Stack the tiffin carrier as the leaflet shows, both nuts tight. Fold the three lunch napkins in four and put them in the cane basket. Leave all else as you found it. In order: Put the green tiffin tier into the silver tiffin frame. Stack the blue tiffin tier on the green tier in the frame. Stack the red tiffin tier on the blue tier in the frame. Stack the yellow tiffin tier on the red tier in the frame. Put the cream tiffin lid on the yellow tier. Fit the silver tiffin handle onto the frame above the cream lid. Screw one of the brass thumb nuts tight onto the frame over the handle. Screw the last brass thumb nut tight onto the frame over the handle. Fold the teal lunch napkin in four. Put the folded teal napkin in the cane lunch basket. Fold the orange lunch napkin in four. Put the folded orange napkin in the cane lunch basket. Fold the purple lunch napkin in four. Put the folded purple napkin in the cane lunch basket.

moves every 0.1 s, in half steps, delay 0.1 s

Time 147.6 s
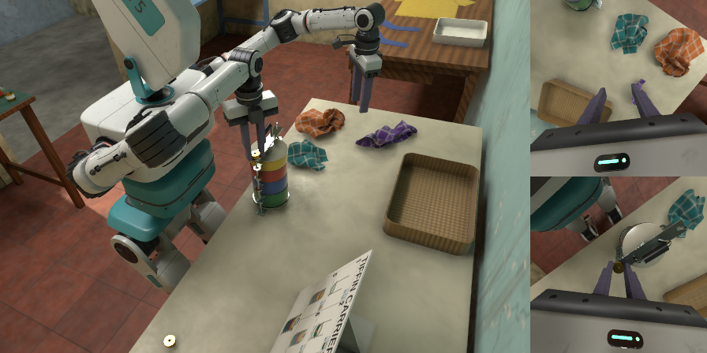C542 R481657448500600500597500523026e443591384 L561655504500600500483500599060e507608551

R502500501500598500500
R500500500500562500500
R500500500
hold
hold
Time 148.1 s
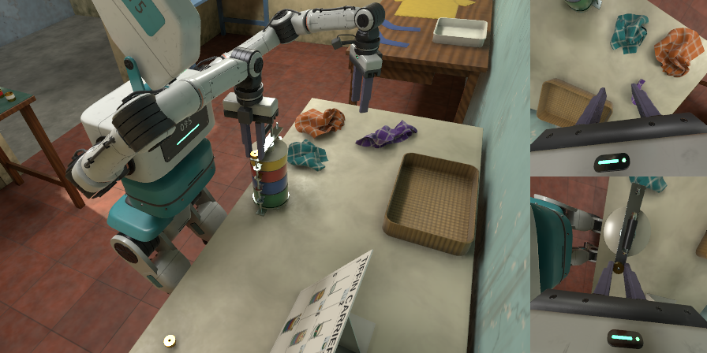C542 R481657448500600500594500466024e440586386 L561655504500600500483500599060e507608551

R500500500500544500500
R500500500501590498500
R500500500501606498500e472464522
R500500500500600500500
R500500500498562499500
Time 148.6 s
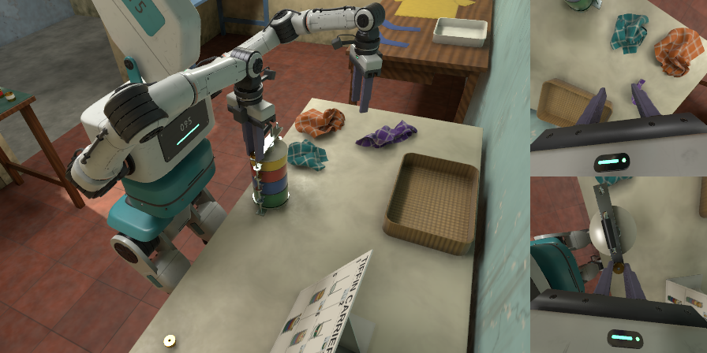C542 R481657448500600500555500416024e435580390 L561656504500600500483500599060e507608551

hold
R500500500500502500500
hold
R500500500500508500500
R500500500500546500500
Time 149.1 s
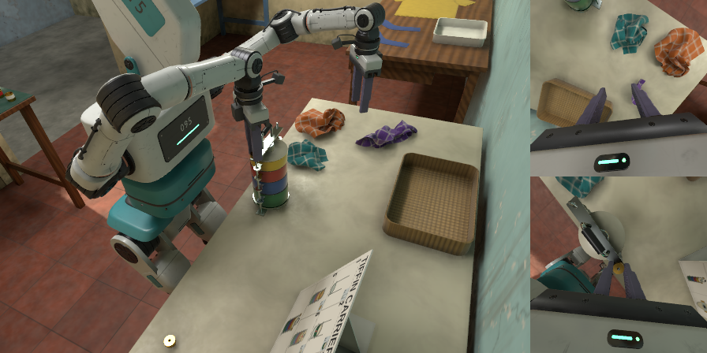C542 R481657448500600500538500408024e434579391 L561655504500600500483500599060e507608551

R500500500500586500500e476472528
R500500500500602500500
R500500500500598500500
R500500500500560500500
R499500502500520500500
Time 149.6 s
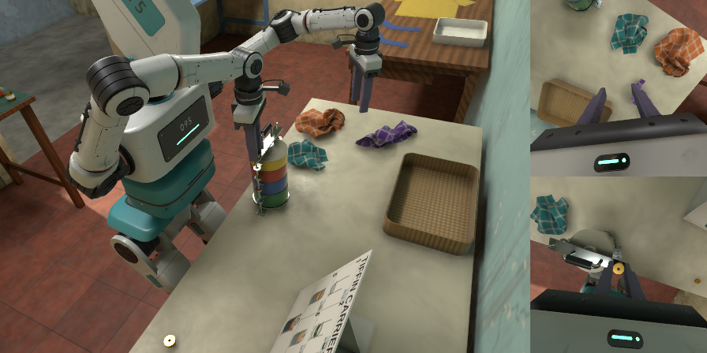C542 R481657448500600500463500407024e429573398 L561655504500600500483500599060e507608551

hold
hold
R499500502500546500500
R499500502500592500500
R499500502500604500500e482484530
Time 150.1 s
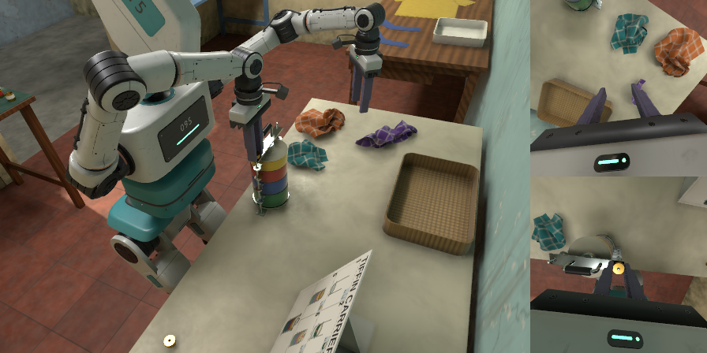C542 R481657448500600500438500421024e426570401 L561655504500600500483500599060e507608551

R499500502500598500500e494494513
R499500502500562500500
hold
hold
hold
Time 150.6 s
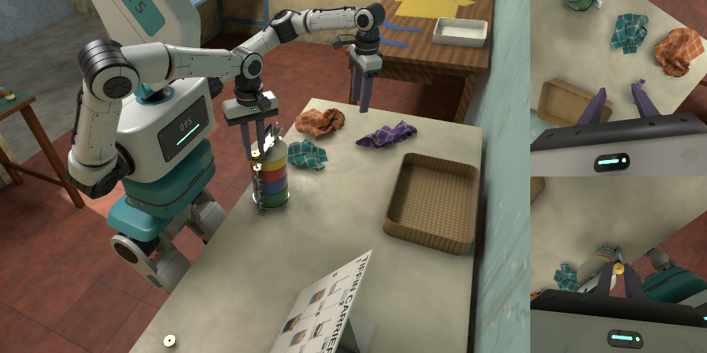C542 R481657448500600500405500468024e425569403 L561655504500600500483500599060e507608551

R501500503500544500500e503502499
R501500503500590500500e503502499
R501500503500606500500
R501500503500598500500
R501500503500560500500e489492522
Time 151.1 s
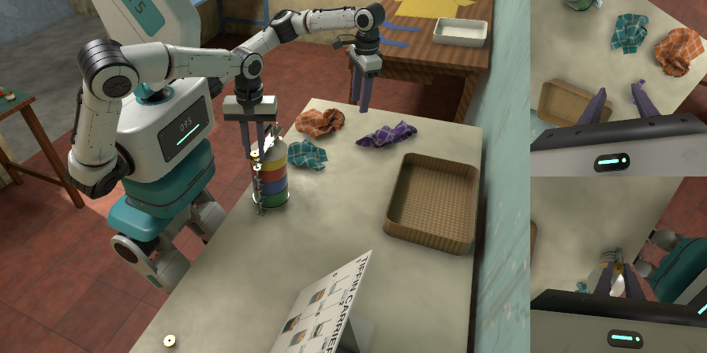C542 R481657448500600500405500531024e422568407 L561655504500600500483500599060e507608551

R501500503500522500500
hold
hold
R501500503500498500510
hold
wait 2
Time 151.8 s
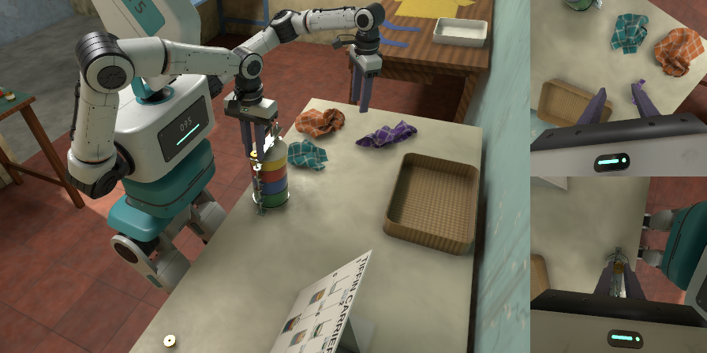C542 R481657448500600500412500547024e422568408 L561655504500600500483500599060e507608551

hold
hold
R501500498500492500500
R501500498500456500500
R500500500500420500500
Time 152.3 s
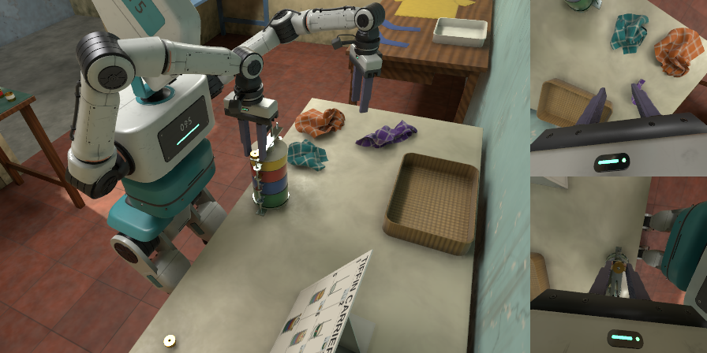C542 R481657448500600500406500534034e423568406 L561655504500600500483500599060e507608551

R500500500500404500500
R500500500500400500500
R500500500500400500500
R500500500500400500500
R500500500500400500500
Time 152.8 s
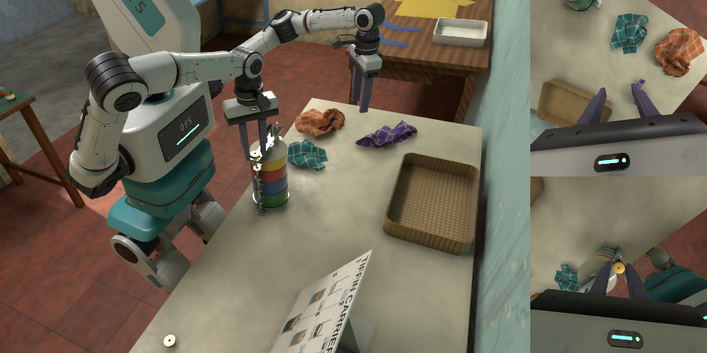C542 R481657448500600500413500451034e431575395 L561655504500600500483500599060e507608551

R500500500500402500500
R500500500500402500500e523526476
R500500500500400500500
R500500500500400500500
R500502500500400500500
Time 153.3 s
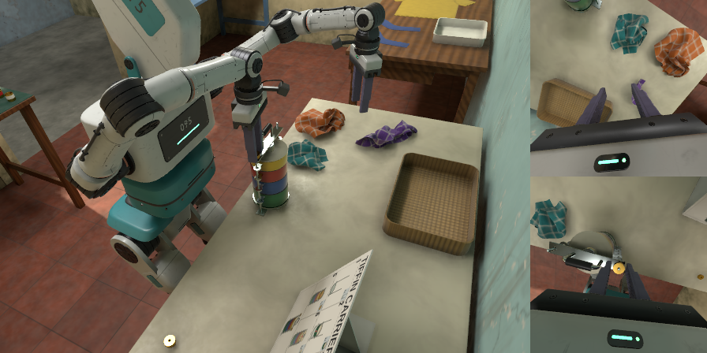C542 R481657448500600500490500401034e438583387 L561655504500600500483500599060e507608551

R500500500500400500500
R500500500500402500500e519528487
R500500500499402502500
R500500500499400502500
R500500500500400500500
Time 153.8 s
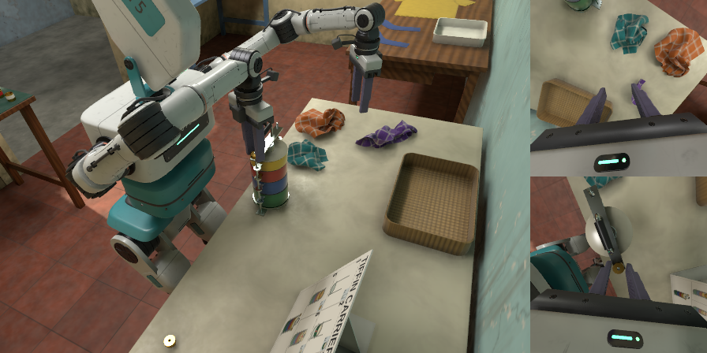C542 R481657448500600500575500434034e444592383 L561656504500600500483500599060e507608551

R500500500500400500500
R500500500500400500500e515524494
R500502500500400500500
R498502499500402500500
R500500500500402500500
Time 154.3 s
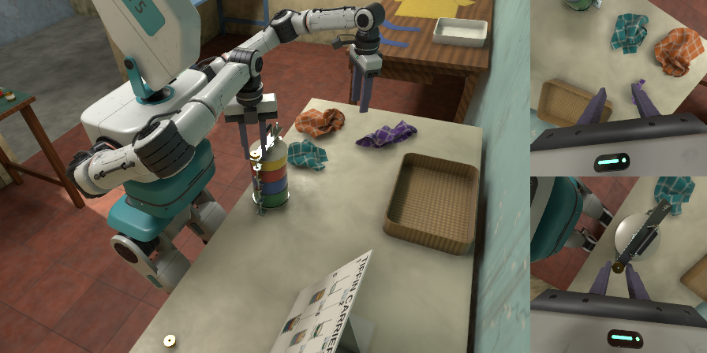C542 R481657448500600500597500524034e449601381 L561655504500600500483500599060e507608551

R500500500500400500500
R500500500497400501500
R500500500497400501500e505506504
R499500502500400500500e497496501
R500500500500400500500e500500500
